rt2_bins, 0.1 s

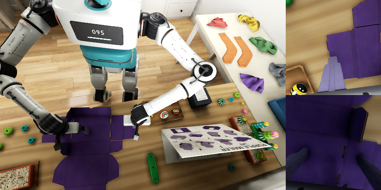R 503 -143 15, 1 0 -100, 12 -99 0, 128. L 447 189 39, 1 -4 -100, 10 -99 4, 0. Base. Camera 589 163 819, -41 8 -91, -5 99 11

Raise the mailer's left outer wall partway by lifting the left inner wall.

0 128 128 128 128 128 128 0 126 131 127 130 129 128 255 128 128 128
